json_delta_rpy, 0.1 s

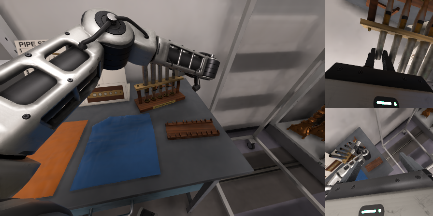R 428 -111 1279, 57 0 -82, 0 -100 0, 110. L 654 136 995, 69 67 -28, -70 72 0, 21. Base. Camera 121 26 1193, 73 23 -64, 30 -95 0

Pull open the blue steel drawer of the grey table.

{}
